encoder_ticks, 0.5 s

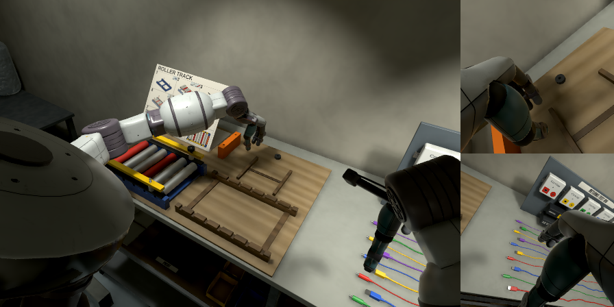R joints 104 59 -45 126 -111 102 -126, 635 -256 320, 0 0 -100, 100 0 0, 119, tips 21 -14 152, 30 130 154, 6 130 155. L joints 99 46 -60 78 55 -70 33, 935 350 106, -1 -1 -100, -100 -7 1, 35, tips 22 -30 153, 30 -85 155, 6 -86 155. Torso joints 413. Base. Camera 128 -288 795, 59 55 -59, 72 -70 6
3237,2724,1535,3478,787,3204,616,119,21,-14,152,30,130,154,6,130,155,3177,2571,1362,2940,2669,1251,2422,35,22,-30,153,30,-85,155,6,-86,155,413,0,0,2048

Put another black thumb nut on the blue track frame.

3239,2724,1536,3478,789,3205,616,119,21,-14,152,30,130,154,6,130,155,3217,2434,1320,2798,2509,1172,2676,34,21,-31,153,30,-85,155,6,-86,155,412,0,0,2048
